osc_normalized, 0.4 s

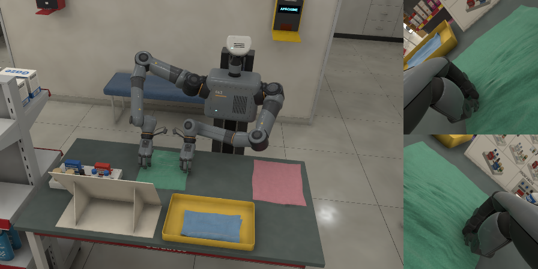R 405 -380 15, 1 1 -100, 100 6 1, 0, tips 16 40 119, 24 48 122, 6 65 122, -14 58 121. L 392 -195 15, 1 -1 -100, -100 -5 -1, 5, tips 17 -37 121, 24 -51 123, 6 -65 123, -14 -59 121. Base. Camera 1846 94 1200, -83 -12 -55, -17 98 4

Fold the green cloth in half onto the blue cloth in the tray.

[0.000, 0.000, 0.000, 0.000, 0.000, 0.000, 1.00, 0.004, 0.037, -0.013, 0.000, -0.034, -0.009, 0.000, -0.035, -0.009, 0.003, -0.035, 0.001, 0.000, 0.000, 0.000, 0.000, 0.000, 0.000, 1.00, 0.002, -0.057, -0.004, -0.002, 0.041, -0.007, 0.000, 0.044, -0.001, 0.004, 0.048, 0.001, 0.000, 0.000, 0.000]
